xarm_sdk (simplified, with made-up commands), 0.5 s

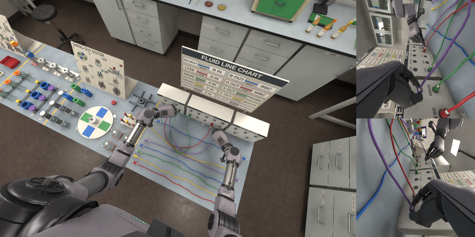R 542 -116 57, 75 2 -66, 17 96 23, 2, tips 15 35 124, 21 59 125, 5 45 63, -12 43 56, -28 40 51. L 540 207 122, 75 -2 -66, -17 96 -22, 2, tips 16 -34 124, 21 -58 126, 5 -45 62, -12 -43 55, -28 -40 51. Base. Camera 210 23 924, 33 15 -93, 42 -91 0
right.set_servo_cartesian([542.4, -116.3, 56.7, 161.1, 46.0, 156.1])
right.set_gripper_position(14)
right.move_thumb(14.7, 35.1, 124.0)
right.move_index(21.5, 58.6, 124.6)
right.move_middle(5.0, 44.9, 62.7)
right.move_ring(-11.8, 43.2, 55.6)
right.move_little(-27.7, 40.1, 50.6)
left.set_servo_cartesian([540.1, 207.3, 122.2, -161.2, 45.8, -156.4])
left.set_gripper_position(21)
left.move_thumb(15.7, -34.0, 124.5)
left.move_index(21.4, -57.7, 125.7)
left.move_middle(5.0, -45.0, 62.1)
left.move_ring(-11.8, -43.2, 55.3)
left.move_little(-27.8, -40.3, 51.0)
base.move(0.0, 0.0, 0.0)

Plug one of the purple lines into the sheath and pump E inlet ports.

right.set_servo_cartesian([555.5, -117.6, 59.2, 160.1, 46.0, 157.9])
right.set_gripper_position(1)
right.move_thumb(17.7, 52.3, 119.0)
right.move_index(20.5, 42.7, 118.9)
right.move_middle(5.0, 44.9, 62.8)
right.move_ring(-11.6, 43.3, 55.6)
right.move_little(-27.5, 40.2, 50.5)
left.set_servo_cartesian([551.7, 207.5, 124.3, -161.1, 45.6, -157.4])
left.set_gripper_position(0)
left.move_thumb(18.4, -48.3, 120.1)
left.move_index(20.3, -43.2, 120.2)
left.move_middle(5.0, -45.0, 62.0)
left.move_ring(-11.7, -43.2, 55.2)
left.move_little(-27.8, -40.3, 51.1)
base.move(0.1, 0.1, 0.0)
